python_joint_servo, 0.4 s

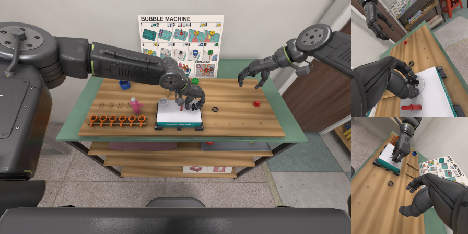R joints 96 63 -96 87 121 -65 -52, 538 -288 160, 0 0 -100, 36 93 0, 44, tips 12 11 104, 20 68 105, 6 68 106, -8 34 55, -18 33 50. L joints 102 17 -115 98 92 -31 11, 486 -76 92, 0 0 -100, -35 94 0, 33, tips 12 -13 104, 20 -58 105, 5 -59 105, -9 -36 47, -18 -35 43. Torso joints 683. Base. Head 0 54. Camera 127 -2 523, 58 0 -82, 0 -100 0
right.servo_j([1.677, 1.106, -1.668, 1.522, 2.108, -1.128, -0.901])
right.gripper.move(0.044)
right.move_thumb(0.012, 0.011, 0.104)
right.move_index(0.020, 0.068, 0.105)
right.move_middle(0.006, 0.068, 0.106)
right.move_ring(-0.008, 0.034, 0.055)
right.move_little(-0.018, 0.033, 0.050)
left.servo_j([1.782, 0.305, -2.000, 1.705, 1.603, -0.546, 0.196])
left.gripper.move(0.033)
left.move_thumb(0.012, -0.013, 0.104)
left.move_index(0.020, -0.058, 0.105)
left.move_middle(0.005, -0.059, 0.105)
left.move_ring(-0.009, -0.036, 0.047)
left.move_little(-0.018, -0.035, 0.043)
torso.move(0.683)
base.move(0.000, 0.000, 0.000)
head.move(0.002, 0.951)

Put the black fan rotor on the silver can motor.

right.servo_j([1.676, 1.107, -1.669, 1.523, 2.108, -1.127, -0.902])
right.move_index(0.020, 0.067, 0.105)
right.move_ring(-0.008, 0.034, 0.054)
right.move_little(-0.018, 0.033, 0.049)
left.servo_j([1.802, 0.283, -2.052, 1.727, 1.463, -0.515, 0.422])
left.gripper.move(0.018)
left.move_thumb(0.013, -0.021, 0.103)
left.move_index(0.020, -0.054, 0.104)
left.move_middle(0.005, -0.055, 0.104)
left.move_little(-0.018, -0.034, 0.043)
base.move(0.000, 0.000, 0.001)
